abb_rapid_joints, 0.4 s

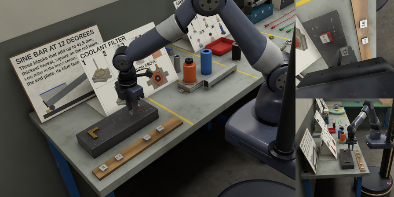R joints -45 46 72 1 62 -45, 428 373 99, 0 1 -100, -100 -1 0, 23. Torso joints 527. Base. Camera -366 861 787, 67 -48 -57, -64 -76 -12
MoveAbsJ [-45.1,45.7,72.4,0.5,61.7,-45.5], vmax, fine, tool0;
g_MoveTo 22.9;
Set_torso [526.6];
Set_base [0.0,0.0,0.0];

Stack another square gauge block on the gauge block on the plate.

MoveAbsJ [-38.4,45.7,70.8,0.2,63.4,-52.0], vmax, fine, tool0;
g_MoveTo 12.1;
Set_base [0.1,-0.1,0.0];
